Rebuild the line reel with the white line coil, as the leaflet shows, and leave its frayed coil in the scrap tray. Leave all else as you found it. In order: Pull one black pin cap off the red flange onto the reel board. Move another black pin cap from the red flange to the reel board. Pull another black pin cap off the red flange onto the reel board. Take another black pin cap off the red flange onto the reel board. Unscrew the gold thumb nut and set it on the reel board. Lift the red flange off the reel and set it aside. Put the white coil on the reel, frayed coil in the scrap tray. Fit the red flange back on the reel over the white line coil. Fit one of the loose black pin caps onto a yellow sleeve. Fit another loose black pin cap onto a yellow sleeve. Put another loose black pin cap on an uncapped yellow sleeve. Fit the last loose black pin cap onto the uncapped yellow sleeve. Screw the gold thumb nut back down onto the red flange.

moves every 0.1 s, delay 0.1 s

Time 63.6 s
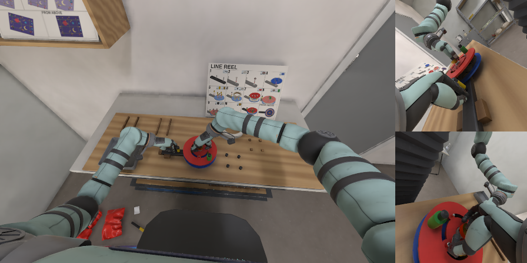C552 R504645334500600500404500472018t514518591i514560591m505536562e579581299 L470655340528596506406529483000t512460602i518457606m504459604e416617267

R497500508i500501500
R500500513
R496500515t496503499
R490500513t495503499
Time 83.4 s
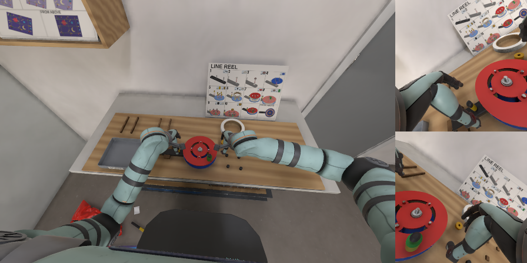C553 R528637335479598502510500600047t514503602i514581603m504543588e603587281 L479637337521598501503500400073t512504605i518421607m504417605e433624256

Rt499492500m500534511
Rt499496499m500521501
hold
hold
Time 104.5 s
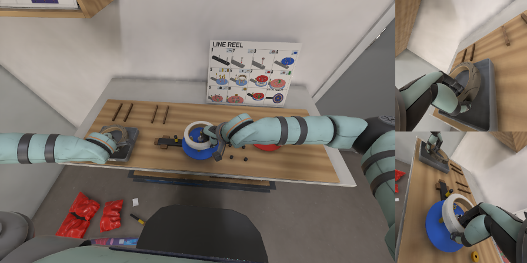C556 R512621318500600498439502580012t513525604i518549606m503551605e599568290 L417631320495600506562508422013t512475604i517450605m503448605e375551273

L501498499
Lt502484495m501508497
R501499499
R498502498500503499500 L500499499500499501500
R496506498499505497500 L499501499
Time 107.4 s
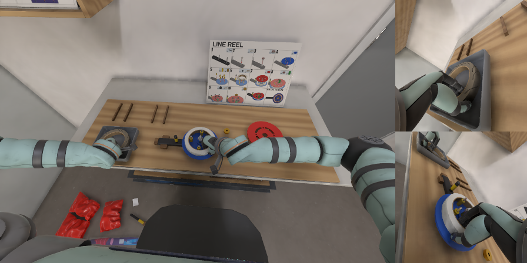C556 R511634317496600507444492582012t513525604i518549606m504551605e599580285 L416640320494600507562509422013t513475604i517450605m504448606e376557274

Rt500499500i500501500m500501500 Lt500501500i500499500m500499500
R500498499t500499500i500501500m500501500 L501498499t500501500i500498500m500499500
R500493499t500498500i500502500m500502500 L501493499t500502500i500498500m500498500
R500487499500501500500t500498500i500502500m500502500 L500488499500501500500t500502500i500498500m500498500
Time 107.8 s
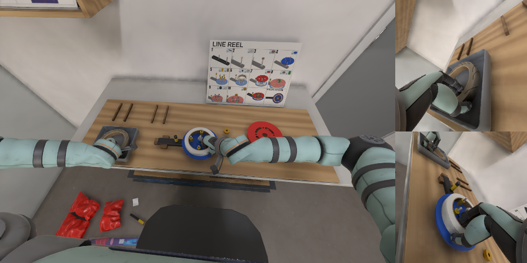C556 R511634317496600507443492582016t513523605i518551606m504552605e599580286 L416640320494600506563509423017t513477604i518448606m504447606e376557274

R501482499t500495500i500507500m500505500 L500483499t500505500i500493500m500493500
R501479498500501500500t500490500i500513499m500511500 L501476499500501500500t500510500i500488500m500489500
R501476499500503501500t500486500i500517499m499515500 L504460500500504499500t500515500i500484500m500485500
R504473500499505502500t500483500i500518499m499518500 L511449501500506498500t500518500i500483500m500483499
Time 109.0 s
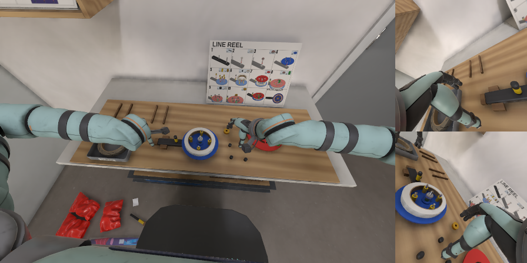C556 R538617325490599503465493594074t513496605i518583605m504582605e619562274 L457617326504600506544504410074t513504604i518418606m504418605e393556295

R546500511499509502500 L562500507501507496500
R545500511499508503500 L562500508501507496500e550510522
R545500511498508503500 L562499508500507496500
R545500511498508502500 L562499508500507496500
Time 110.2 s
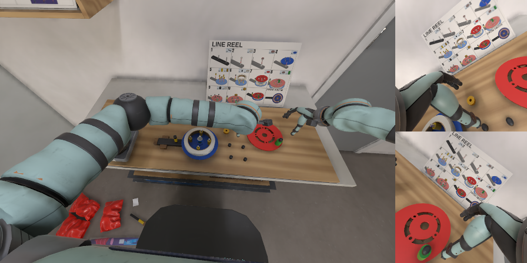C556 R596620339479598501502500600074t513496605i518583605m504582605e631548253 L541619337517599502514499401074t513504604i518418606m504418605e462568309

R505521501 L525519505
R500519499 L510526503e513509490
R498515499 L501525501501501498500e507509494
R498511499 L498519500e503506496
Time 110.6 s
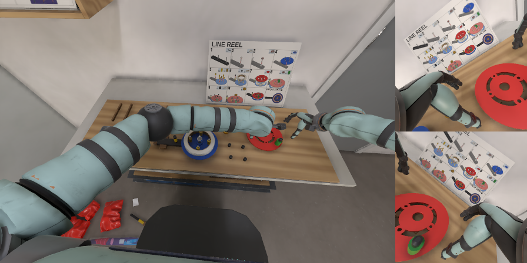C556 R600630340479598501504500600074t513496605i518583605m504582605e630553255 L554627339519598501509499400074t513504604i518418606m504418605e474571303

R499506499 L498510500e503501498
L498502500
hold
hold
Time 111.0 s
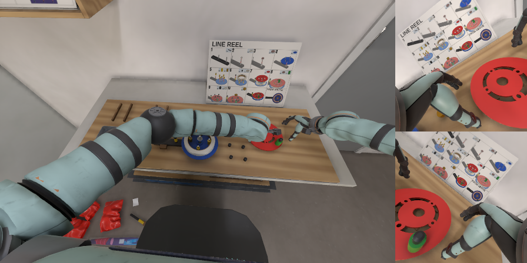C556 R600634340479598501504500600074t513496605i518583605m504582605e630555255 L554633339521598501508500400074t513504604i518418606m504418605e475572302

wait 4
R498498498
R497498499 L497498499
hold
R498497499 L498499499
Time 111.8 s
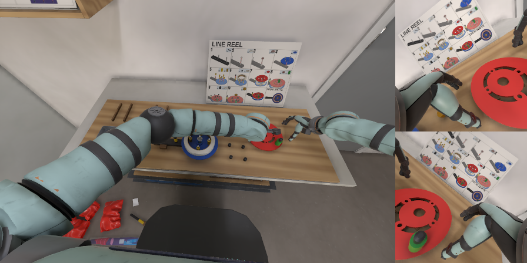C556 R599633340479598501504500600074t513496605i518583605m504582605e630555255 L554633339521598501508500400074t513504604i518418606m504418605e474572303

hold
hold
R496507499 L503507498e509500495
R493516499 L506516499e516500491
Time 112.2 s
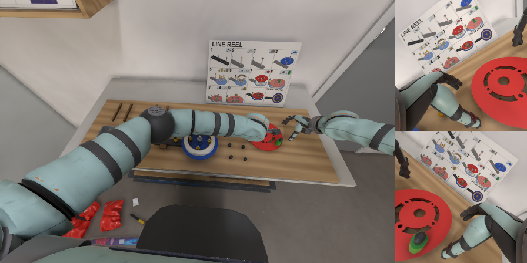C556 R599633340479598501504500600074t513496605i518583605m504582605e630555255 L553633339521598501508500400074t513504604i518418606m504418605e474572303

R493516499 L505515499e514502491
R496512499 L502511499e509505493
R497506499 L500506499
R497500498 L500501499
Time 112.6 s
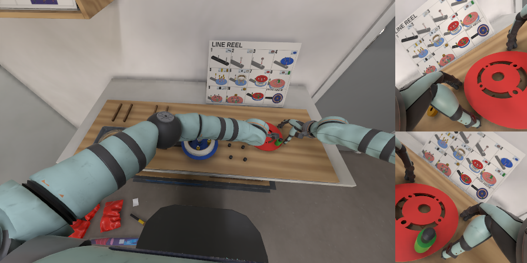C556 R597641341479598501504500600074t513496605i518583605m504582605e629561257 L556641340521598501508499400074t513504604i518418606m504418605e479573300

R496499498 L501499499
R495499499 L503499499m500500501
R495499499 L504499499
R495499499 L504499499
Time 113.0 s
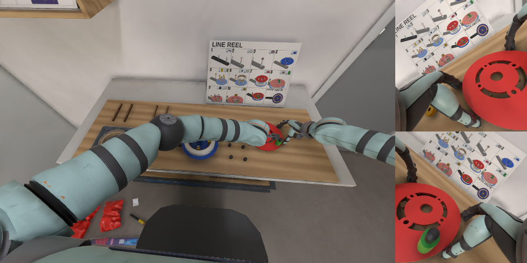C556 R596641341479598501504500600074t513496605i518583605m504583605e629561257 L557641340520598502508500400074t513504604i518418606m503418605e481574299

R495499499 L503499499m501500501
R495499499 L502499499
R496497499 L501497499
R497494499t503500499i501499500 L501494499t503499501
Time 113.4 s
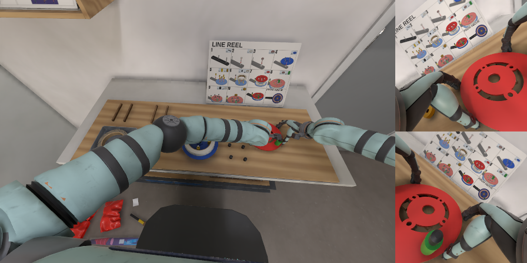C556 R595641341479598501504500600074t511496605i517584605m503583605e629562257 L558641340520598502509500400075t510505604i517417606m503417605e482574298

R497489500 L500489499t504499500m501500500
R497485499i502498500 L500485498t505499501
R497483498500500500500t504499500 L500483498t504497501i501501500
R497484499 L500484497t503496501i501502500
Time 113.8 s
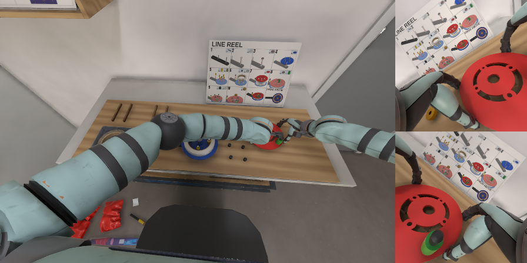C556 R595638340479598501504500600074t511496604i517584605m504582605e629560256 L558637340520598502508500400075t510505604i517417606m504417606e481572299

R497489499t505500501i502498501 L499489498
hold
Rt505501501i502498501
Rt505501501
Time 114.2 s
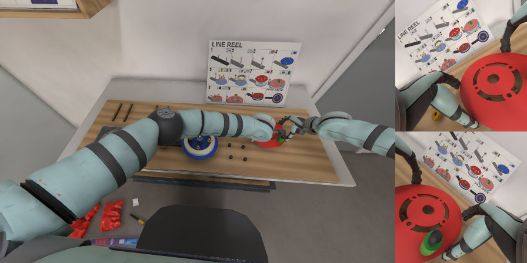C556 R595634340479598501504500600075t512495604i517583605m504582605e630557256 L558634340520598501508500400074t509503604i517417605m504417606e480570300

Ri502498501
hold
Rt505501500
Rt502503501i501498501m500499500
R497496500t501504501i500498500 L500496499
R497487499 L501487499
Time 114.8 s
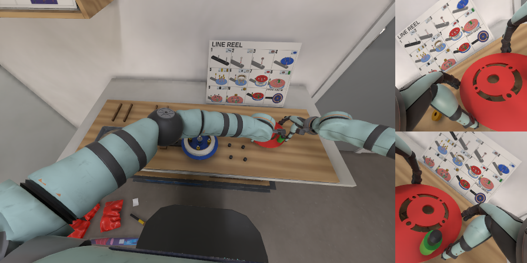C556 R595634340479598501504500600074t512496605i517583606m504582605e630557256 L558634340520598501508500400074t509503604i517417605m504417606e480570300

R497477499 L500477498e500484506
R491469498 L494469497e492478512
R484465496 L486465497e483479515
R471474494500501500500 L473474495500501500500
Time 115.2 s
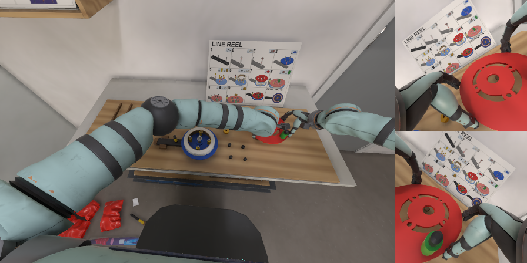C556 R593624340479598501504500600073t510497605i516584605m504582605e630552255 L556624339521598502508500400074t509503604i517417605m504417606e477564303

R460486493 L462485494
R455493493500501500500 L457493494499501500500
R454496492500502501500 L457497494499502500500t504498501i501503501
R454497491e490511519 L457498493e459495509
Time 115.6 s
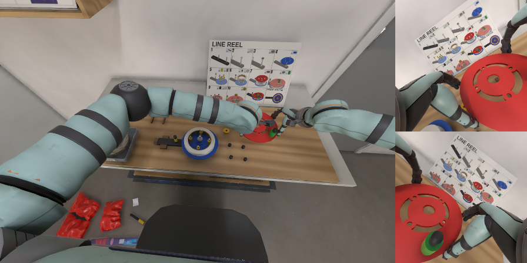C556 R577619337480598502507500600073t510497605i516583605m504582605e630552257 L540619337521598501506500400074t509503605i517417605m504417606e461560311

R454497491500501500500 L457498493500502501500e460493506
R454497491500501500500 L457497493
R454498491500501500500 L456498493499501500500
R454498491500502500500 L456498493499502500500
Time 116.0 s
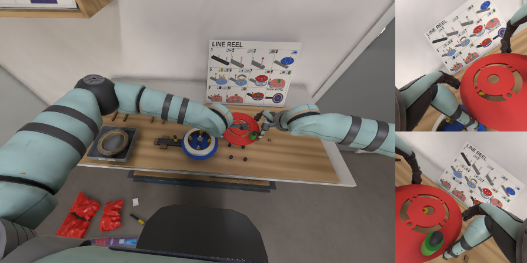C556 R558618334480598502509500600073t510497605i516584605m504582605e625558266 L521618335521598501504500400074t509503605i517417605m504417606e443558314

R454498491 L457498493
R454498491500501501500 L457498493500501500500
R455498492 L458498493500502500500e460492490
R458497492500501500500 L461498494
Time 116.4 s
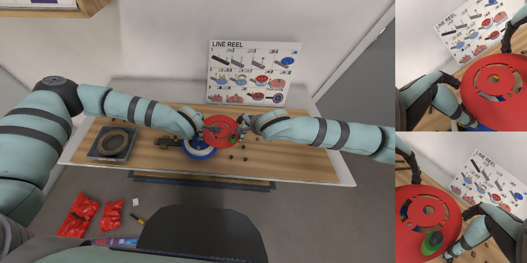C556 R539618330479598502511500599073t510497605i516584605m504582605e616566277 L502618332521598501502500400074t509503605i517417605m504417606e423557311

R462498492e471508523 L465498494
R468500493500501500500 L470500494500501501500
R474502494 L476502495
R483506496 L485506497499501500500
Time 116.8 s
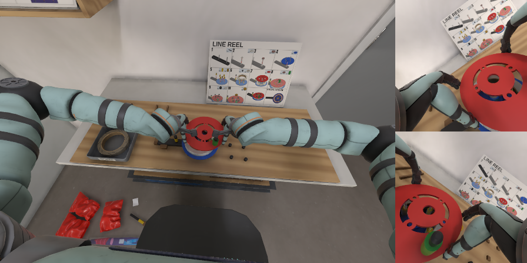C556 R524619328480598503513500599073t510497605i516584605m504582605e604570286 L488619330521598500500500400074t509503605i517417605m504417606e409554306

R492508498 L494508498
R497505499
L501500499
hold
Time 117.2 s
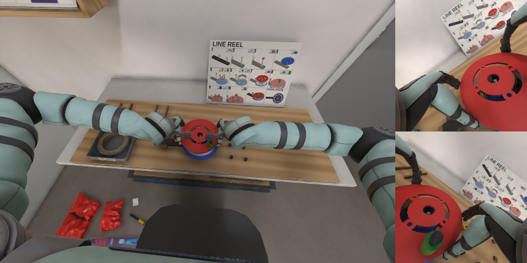C556 R521622327480598503513500599073t510497605i516584605m504582605e600573288 L484622330521598499499499400074t509503605i517417605m504417606e404555303

hold
hold
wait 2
R500501498500501501500 L503500498
R500505497 L503503498
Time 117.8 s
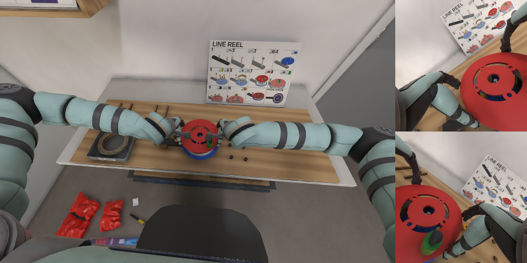C556 R521622327480598503513500599073t510497605i516584605m504582605e600573288 L484622330521598499499499400074t509503605i517417605m504417606e404555303

R500506498 L503504498500501501500
R500505498 L502505499
R500505498 L502505499
R499506499 L501505498
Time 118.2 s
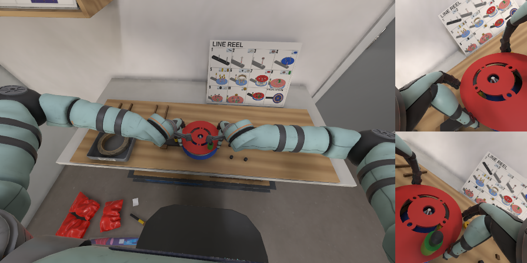C556 R521625327479598503514500599073t510497605i516584605m504582605e600575287 L485625330520598499498499400074t509503605i517417605m504417606e405557304

R499506499 L501505498
R499506499 L501505499
R499505499 L501505499
R499504499 L502505498
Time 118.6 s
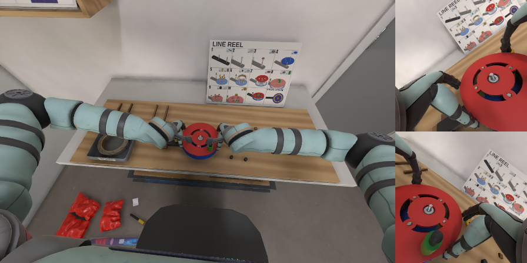C556 R521628327479598503514500599073t510497605i516584605m504582605e600577286 L485628330520598499498499400074t509503605i517417605m504417606e406560303

R499502499 L502502498
R499500499
hold
hold
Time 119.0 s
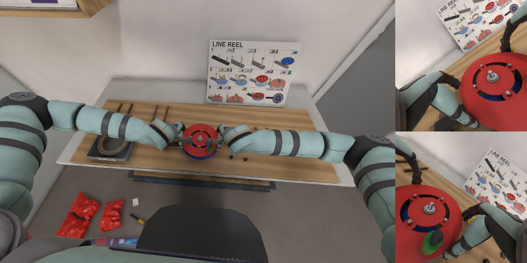C556 R521630327479598503514500599073t510497605i516584605m504582605e600578285 L485630330519598499498499400074t509503605i517417605m504417606e406561303

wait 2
R502499499t503501500 L499498499t502499500i500501500
R504498499t503499500i501500501m500502500 L496497499t501500500i500501500
R505493499t502496499i501502500m500504500 L495493498t500501500i500499500m500499500
R505487499t501495499i501503500m500505500 L495487498t499503500i500496500m500497500e496489499
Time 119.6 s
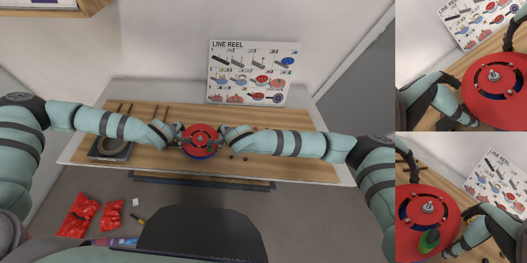C556 R522629327479598503514500599074t512497605i517584606m504583605e601578285 L484629330520598499498499400073t510503605i517418605m504417606e405561303

R503481499 L497481499t501503500e497484501
R502477500 L499477499t502503500i501498500
R500477499t500499500i500502499e502485506 L500477500
R500480499e501486505 L500480499
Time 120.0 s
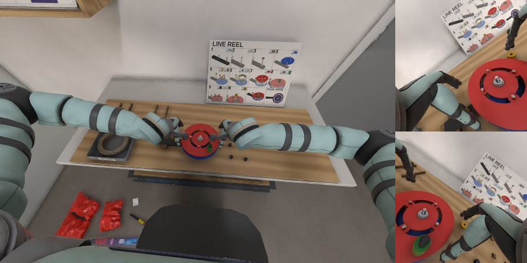C556 R524621327479598503514500599081t513492604i518585606m504587605e603574286 L483621330520598499498499400080t511507604i517414605m504414606e403555303

R500488499 L500488499t501501500m499499500
hold
L500498499
hold
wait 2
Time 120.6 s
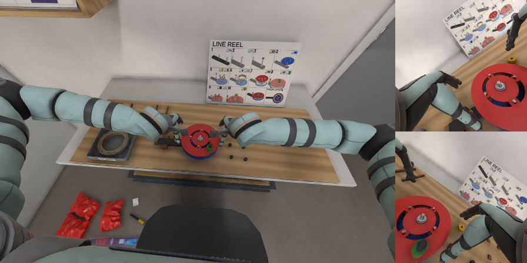C556 R523617327479598503514500599080t513492604i518583606m504587605e603570287 L483617330520598499498499400081t512508604i518414605m503413606e402551303

hold
R501499499 L501499499
hold
L501499499
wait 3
Le495519495
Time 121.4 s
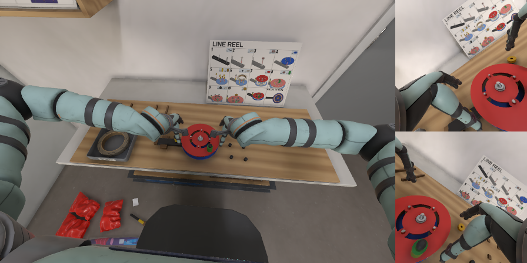C556 R524617327479598503514500599080t513492604i518583606m504587605e603570287 L483617330520598499498499400081t512508604i518414605m503413606e403551303

L501498499e491539489
Le493546485
Le496548483
Le500550481
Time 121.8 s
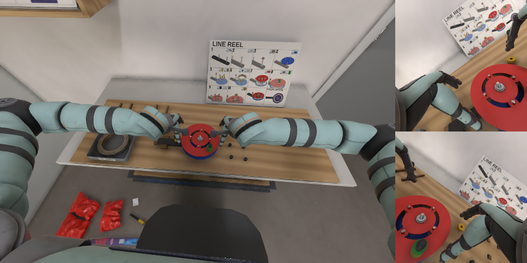C556 R524618327479598503514500599080t513492604i518583606m504587605e603570287 L483617330520598498498499400081t512508604i518414605m503413606e400564299

Le505551479
Le510552476
Le516552473
Le522550472
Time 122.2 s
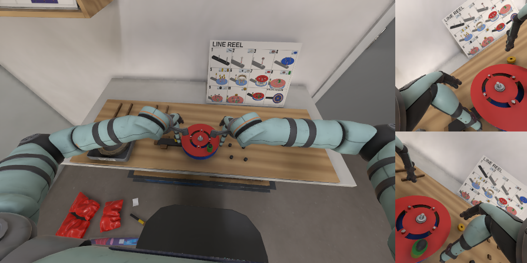C556 R524618327479598503514500599080t513492604i518583606m504587605e603570287 L483617330520598498498499400081t512508604i518414605m503413606e402586290

Le517534480
L500499499
L500499499
hold
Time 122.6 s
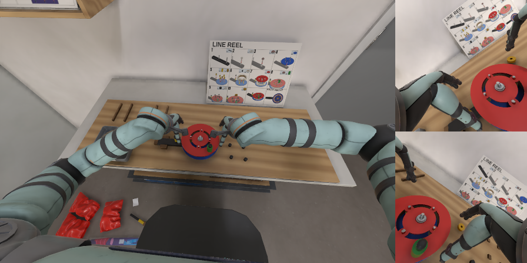C556 R524618327479598503514500599080t513492604i518583606m504587605e603570287 L483617330520598499498499400081t512508604i518414605m503413606e408600282

hold
hold
Ri499504499m500492500
Rt500499499i497505498m500474493
Rt500498499i496505498m501457475
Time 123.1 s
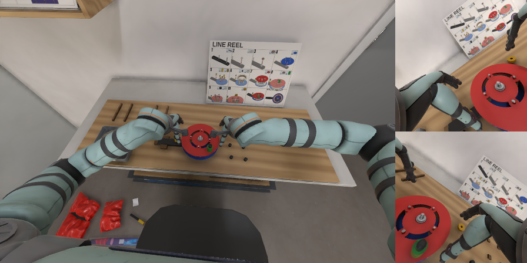C556 R524618327479598503514500599079t513492604i517584606m504582605e603570287 L483618330520598499498499400081t512508604i518414605m503413606e408601282

Rt500497499i496504498m501460464
Rm503477469
Rm502492482
Rm500498494
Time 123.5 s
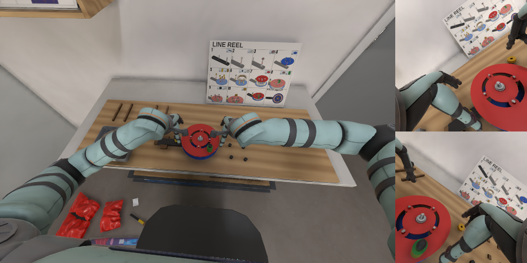C556 R524618327479598503514500599060t513489603i513586605m505537569e603570287 L483618330520598499498499400081t512508604i518414605m503413606e408601282

Rm500499495
Rm500500496
hold
hold
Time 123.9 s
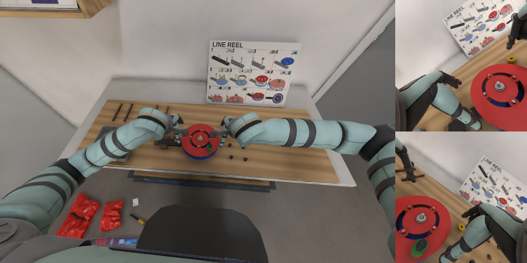C556 R524618327479598503514500599060t513489603i513586605m505536563e603570287 L483618330520598499498499400081t512508604i518414605m503413606e408601282

R501499499t500503501i500499500 L500498499501501500500i500499500
R503499499500496499500t500510500i500494499 L498499499502506500500t500495500i500504500m500504499
R504500499501492498500t500513496i500489491 L496500499503510500500i500504500
R504500500501490498500t500514489i500490490 L495499500504512499500t500495500i500502500m500504500
R505500500501490498500t500512487i500491487 L496499500504513499500t500495500i500499499m500506500
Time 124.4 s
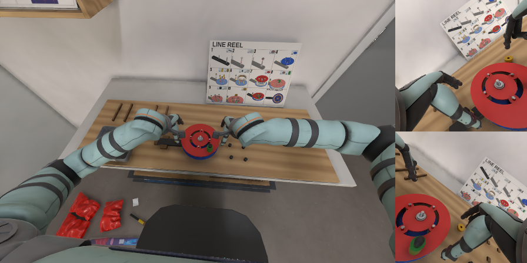C556 R525618327480598502508500600046t513498603i513577604m505537562e605570286 L482618330519598500490502401074t513504604i517419607m503416605e405599280

R505501500501490497500t500511491i500492493 L496500499504514500500t500494500i500497498
R505501500501490497500t500502500i500499499 L495500499504514500500t500494500i500495498m500505500
R505500500501490498500t500499500i500501499 L495499499503513499500t500494500i500492498m500505500
R505500499501490498500t500502499i500500499 L495500499503513499500t500494500m500505500
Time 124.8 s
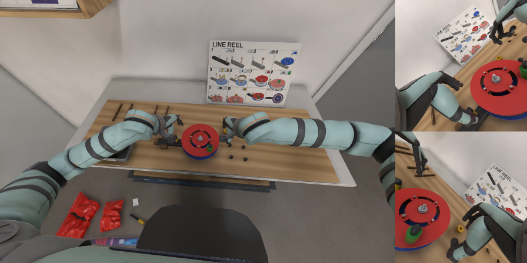C556 R527619328484599500492498600028t513511592i513567593m505537562e608568284 L480618330520598502469508405064t513498604i517421607m503422605e398596277

R505500499500490498500t500504497i500497498 L495500500504513499500t500495500m500505500
R505501500500490497500t500500498i500500499 L496499500504513499500t500495500m500505500
R505501500501490497500t500502499i500499500 L496500499503513500500t500495500m500505500
R505500500501490498500t500503499i500497499 L495500499503513500500t500496500m500505500
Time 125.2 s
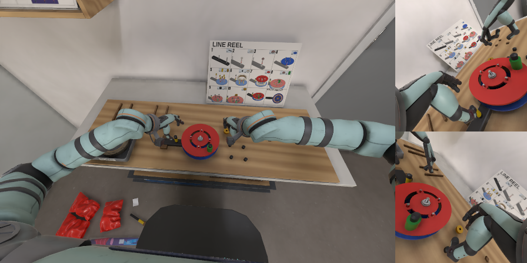C556 R529620328488599499476498597027t513512591i513567592m505537562e611566282 L478619331522598503451514414059t513492604i517413605m503428605e392592275

R505500500501490498500t500502500i500498500 L495500500504513499500t500496500m500505500
R504501499501490498500t500501500i500498500 L496500499504513499500t500497500m500505500
R504501499501491497500t500503499i500496499m500500498 L496500499503513500500t500497500m500505500
R503501499501491497500t500499500i500499500m500500501 L495500499503513500500t500497500m500505500
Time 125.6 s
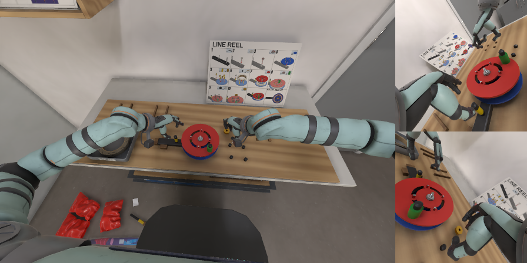C556 R532621328492600499461498592024t513514591i513565591m505537562e613564281 L476619331523597504435518427051t513487604i517413605m503434605e388588274

R503501499500490498500t500499500m500500501 L495500500504513499500m500505500
R503501499500490498500m500500501 L495500500504513499500t500497500m500505500
R503502500501490497500i500501500 L496499499503513500500m500505500
R503502500501490497500 L496499499504513500500t500497500m500505500
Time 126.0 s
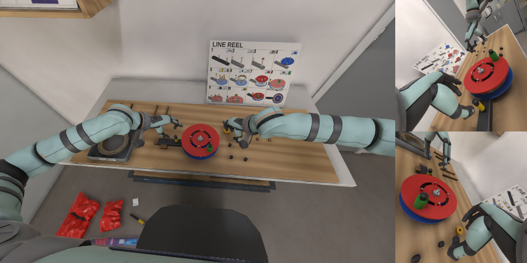C556 R533622328496600499448499585024t513514590i513564591m505537563e614562280 L474620331524597505421523442045t513484604i517413605m503440605e385583274

R504502499501491498500 L496499500504513499500m500505500
R504504499501493499500 L496500500503513500500t500497500m500505500
R504508499500496499500 L495500499504513500500m500505500
R505511499e500502500 L495499499504513500500t500497500m500505500
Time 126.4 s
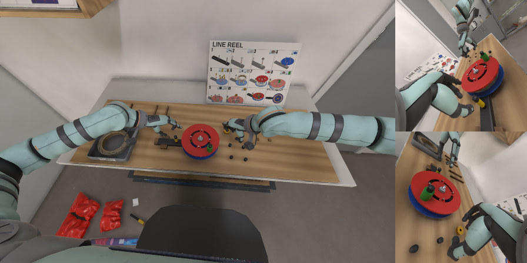C556 R535624328499600500437500577024t513514590i513564591m505537563e615561280 L472620331526597505412525461039t513482604i517413605m503446605e384580275

R504512499 L496499500503514500500t500497500m500505500
R502513499 L496501500503513500500t500497500m500505500
R501513499 L498506499502507500500t500497500m500505500
R501513499 L500511498501502500500t500497500m500505500
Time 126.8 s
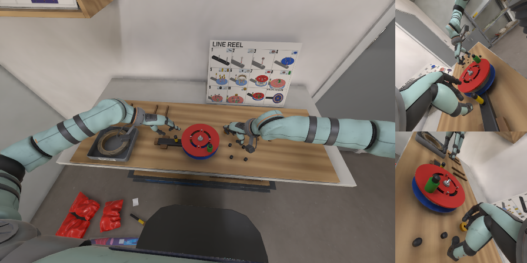C556 R536630328500600500436500577024t513514590i513564591m505537563e615563279 L470621331527596505406527481033t513479604i517413605m503452605e385581275

R501513499 L500513499t500497500m500504500
R500512499 L500515499t500497500
R500511499 L500516499t500497500
R500508499 L500516499t500497500
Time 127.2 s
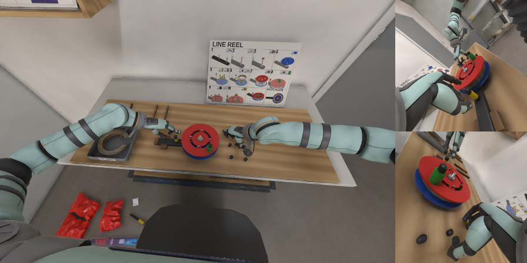C556 R536636328500600500436500577024t513514590i513564591m505537563e614567279 L470627331527596505405528483027t513475604i517413605m503457605e387585274

R500506499 L500515499t500497500
R500504499 L500513499t500497500
R500501499 L500511499t500497500
L500509499t500497500i501500500
